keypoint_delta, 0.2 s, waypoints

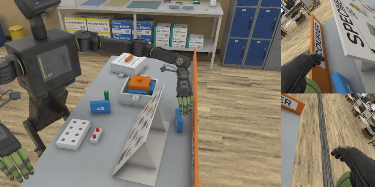R -388 567 456, 0 100 0, 77 0 -64, 96, tips 15 -25 116, 21 118 116, 4 119 118, -12 119 114, -28 112 97. L 194 715 929, 0 100 0, -1 0 100, 96, tips 15 26 115, 21 -120 115, 4 -120 117, -12 -121 113, -28 -114 95. Base. Camera 865, -1 57 82, 100 1 0

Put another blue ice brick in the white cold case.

R500500500t500500500i500500500m500500500r500500500l499502498 L500522500500501500500500500t500500500i500500500m500499500r500500500l499497497 B500500500
